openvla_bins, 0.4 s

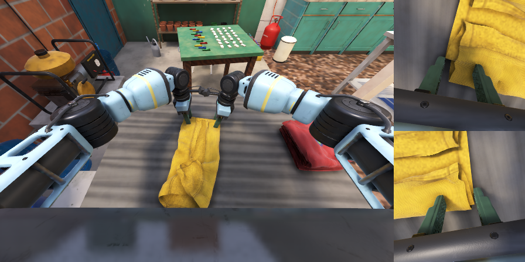R 93 -46 631, -18 61 77, 10 -77 63, 44. L -38 -63 641, 17 64 75, -10 77 -64, 44. Base. Head 0 54. Camera 503, 0 -59 -81

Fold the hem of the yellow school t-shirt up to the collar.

127 131 132 128 128 128 101 129 131 132 128 128 128 102 128 128 128 128 128
